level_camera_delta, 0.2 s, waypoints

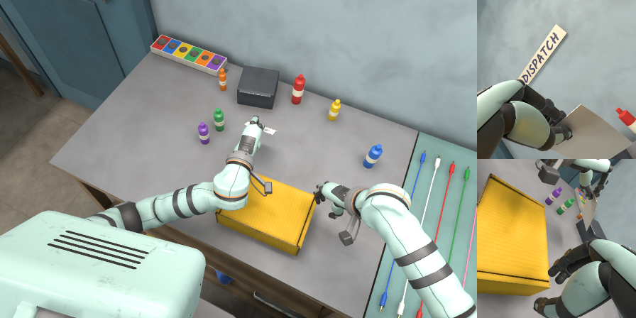R 199 762 323, -1 100 1, -52 -1 85, 30, tips 13 18 104, 18 60 105, 3 60 105. L 46 709 516, 24 60 77, -16 80 -57, 0, tips 13 -33 104, 20 -40 105, 4 -42 105. Base. Camera 903, -1 86 51, 100 1 0

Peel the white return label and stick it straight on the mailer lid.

R500500500500500500499t500500500i500500500m500500500 L508501442509503498500t501484493i497509496m500505497 B500500500
